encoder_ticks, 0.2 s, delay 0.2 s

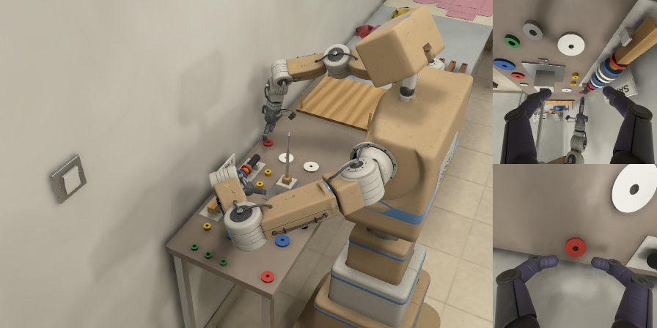R joints 88 7 -121 37 -59 19 28, 557 -238 36, 14 3 -99, -19 98 0, 46, tips 0 -32 130, 0 31 130. L joints 71 48 -82 99 -45 8 -30, 433 135 111, 15 -69 -70, 97 23 -1, 82, tips 0 53 146, 0 -46 146. Torso joints 476. Base. Camera -219 1226 1275, 40 -66 -64, -87 -50 -2
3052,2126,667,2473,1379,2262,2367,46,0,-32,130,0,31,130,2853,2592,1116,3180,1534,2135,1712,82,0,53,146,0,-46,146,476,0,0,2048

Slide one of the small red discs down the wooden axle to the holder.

3052,2127,669,2474,1379,2259,2369,46,0,-32,130,0,32,130,2948,2554,1082,2991,1395,2122,1732,52,0,40,140,0,-26,130,476,0,0,2048
